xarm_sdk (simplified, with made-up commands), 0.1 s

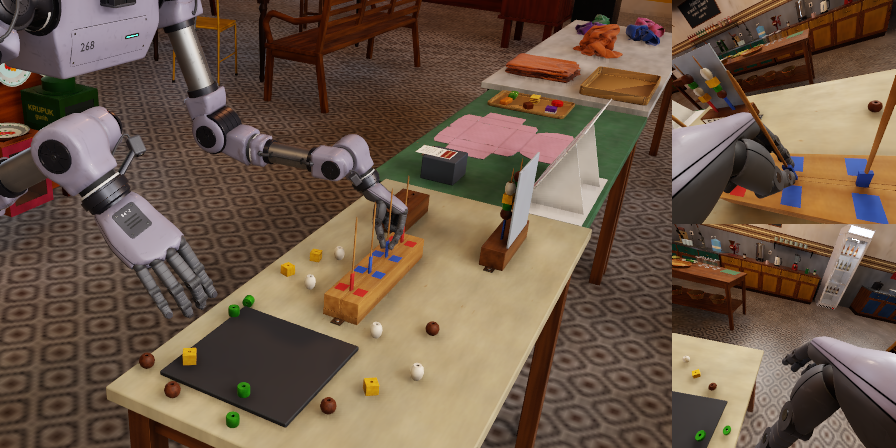R 550 -401 334, 4 37 -93, 97 -23 -6, 96, tips 15 -12 123, 26 105 124, 5 106 125, -16 106 122, -40 102 103. L 564 326 83, 9 -25 -96, -87 -49 4, 0, tips 14 -39 124, 21 -54 125, 5 -44 65, -12 -42 57, -28 -39 52. Base. Camera 1137 -1116 857, -40 81 -43, 88 46 6
right.set_servo_cartesian([549.5, -401.0, 333.5, -176.5, -21.7, 75.2])
right.set_gripper_position(850)
right.move_thumb(15.0, -12.1, 123.1)
right.move_index(25.9, 105.4, 124.4)
right.move_middle(5.0, 106.3, 125.3)
right.move_ring(-16.1, 106.2, 121.7)
right.move_little(-39.7, 102.0, 103.2)
left.set_servo_cartesian([563.8, 325.9, 83.1, 177.4, -15.0, -59.7])
left.set_gripper_position(0)
left.move_thumb(14.4, -38.6, 124.5)
left.move_index(21.1, -54.4, 125.4)
left.move_middle(5.0, -44.3, 64.5)
left.move_ring(-11.7, -42.1, 57.1)
left.move_little(-27.5, -39.3, 52.0)
base.move(0.0, 0.0, 0.0)

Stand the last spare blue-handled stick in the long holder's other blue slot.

right.set_servo_cartesian([549.3, -401.0, 333.8, -176.5, -21.7, 75.2])
left.set_servo_cartesian([563.7, 326.0, 83.2, 177.4, -15.0, -59.7])
left.set_gripper_position(2)
left.move_thumb(14.4, -37.6, 124.5)
left.move_index(21.0, -54.5, 125.8)
left.move_ring(-11.6, -42.1, 57.0)
left.move_little(-27.2, -39.0, 52.3)
